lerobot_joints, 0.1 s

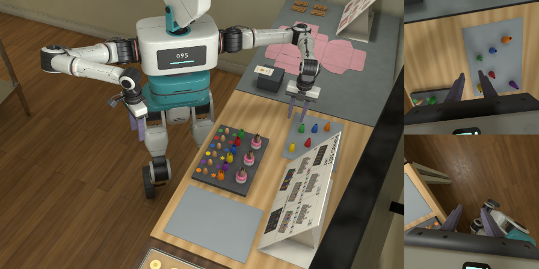R joints 124 52 -109 118 -68 88 132, 381 -220 176, 0 0 -100, -94 -34 0, 57. L joints 108 90 -100 111 93 -96 -13, 355 457 109, 0 -1 -100, 58 82 -1, 42. Torso joints 294. Base. Camera 1446 -227 1223, -68 17 -71, 22 98 2
{"right_j1.pos": 123.9, "right_j2.pos": 52.4, "right_j3.pos": -109.3, "right_j4.pos": 117.9, "right_j5.pos": -68.3, "right_j6.pos": 88.2, "right_j7.pos": 132.1, "right_grip.pos": 45, "left_j1.pos": 107.5, "left_j2.pos": 89.9, "left_j3.pos": -100.2, "left_j4.pos": 111.5, "left_j5.pos": 93.2, "left_j6.pos": -96.3, "left_j7.pos": -13.4, "left_grip.pos": 33, "t1.pos": 293.9, "forward.pos": 0.0, "left.pos": 0.0, "turn_left.pos": 0.0}

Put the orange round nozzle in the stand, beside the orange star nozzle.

{"right_j1.pos": 123.9, "right_j2.pos": 52.3, "right_j3.pos": -109.3, "right_j4.pos": 117.9, "right_j5.pos": -68.3, "right_j6.pos": 88.3, "right_j7.pos": 132.1, "right_grip.pos": 45, "left_j1.pos": 106.2, "left_j2.pos": 91.5, "left_j3.pos": -98.8, "left_j4.pos": 103.1, "left_j5.pos": 91.2, "left_j6.pos": -97.0, "left_j7.pos": -23.4, "left_grip.pos": 33, "t1.pos": 293.9, "forward.pos": -0.2, "left.pos": 0.0, "turn_left.pos": 0.0}
